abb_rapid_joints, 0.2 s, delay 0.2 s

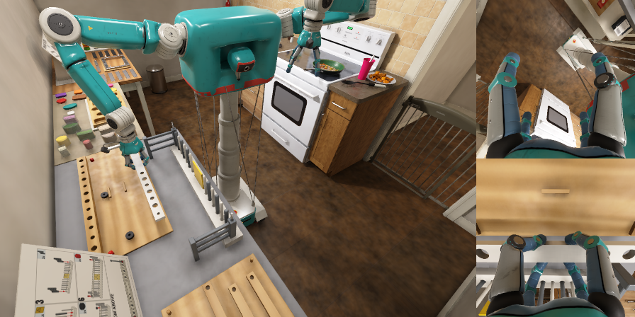R joints 44 108 -101 123 -111 33 78, 186 -527 117, 0 -1 -100, -73 68 0, 42, tips 0 -28 123, 28 0 122, 0 27 122, -27 0 122. L joints 97 57 -63 122 -67 96 -2, 330 150 446, 0 0 -100, 0 -100 0, 126, tips 0 73 123, 73 0 123, 0 -73 123, -73 0 123. Torso joints 665. Base. Camera 943 -499 764, -62 37 -69, 50 87 3
T_ROB_R: MoveAbsJ [43.6,107.5,-101.5,123.2,-111.1,33.2,77.7], vmax, fine, tool0;
T_ROB_R: g_MoveTo 41.7;
T_ROB_R: Set_thumb [0.0,-27.9,122.6];
T_ROB_R: Set_index [27.6,0.0,122.5];
T_ROB_R: Set_middle [0.0,27.3,122.4];
T_ROB_R: Set_ring [-26.9,0.0,122.5];
T_ROB_L: MoveAbsJ [96.7,57.0,-63.1,122.0,-67.0,95.9,-1.7], vmax, fine, tool0;
T_ROB_L: g_MoveTo 126.1;
T_ROB_L: Set_thumb [0.0,72.7,123.1];
T_ROB_L: Set_index [72.8,0.0,123.1];
T_ROB_L: Set_middle [0.0,-72.8,123.1];
T_ROB_L: Set_ring [-72.8,0.0,123.1];
Set_torso [665.1];
Set_base [0.0,0.0,0.0];

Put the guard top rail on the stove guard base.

T_ROB_R: MoveAbsJ [50.0,116.4,-92.6,132.5,-99.4,45.8,73.5], vmax, fine, tool0;
T_ROB_R: g_MoveTo 26.9;
T_ROB_R: Set_thumb [0.0,-3.3,110.0];
T_ROB_R: Set_index [-6.0,0.0,103.1];
T_ROB_R: Set_middle [0.0,-4.7,104.1];
T_ROB_R: Set_ring [5.1,0.0,104.4];
T_ROB_L: MoveAbsJ [96.7,56.9,-63.1,121.8,-67.1,95.9,-1.9], vmax, fine, tool0;
